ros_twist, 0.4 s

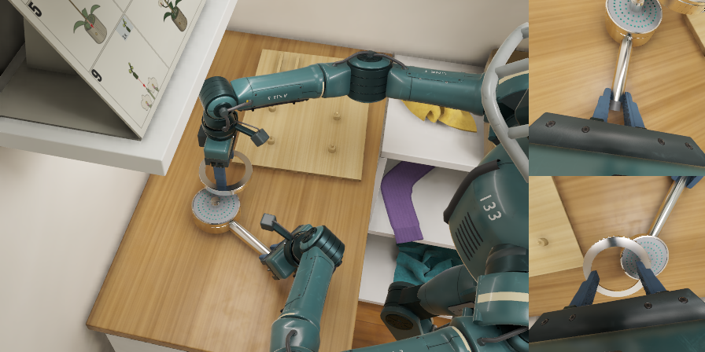R 603 -84 97, -1 -1 -100, -15 99 -1, 66. L 459 45 21, 52 -25 -81, -43 -90 0, 22. Base. Camera 283 620 1077, 19 -58 -80, -95 -31 0

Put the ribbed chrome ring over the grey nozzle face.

right_twist: {linear: {x: 0.006, y: 0.121, z: -0.051}, angular: {x: 0.00, y: 0.00, z: 0.35}}
right_gripper: {position: 0.073}
left_twist: {linear: {x: 0.000, y: 0.000, z: 0.000}, angular: {x: 0.00, y: 0.00, z: 0.00}}
left_gripper: {position: 0.000}
cmd_vel: {linear: {x: 0.000, y: 0.000}, angular: {z: 0.000}}
